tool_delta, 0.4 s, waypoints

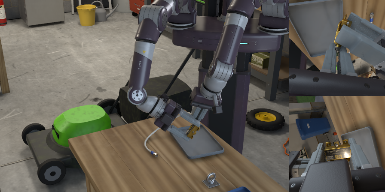R 149 713 1201, 83 53 -17, -54 84 -4, 54. L 167 695 1248, -30 92 24, -95 -30 -7, 10. Camera 818, -1 43 90, 100 2 0

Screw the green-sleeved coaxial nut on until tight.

R501500500500501500490 L500500500499500500515
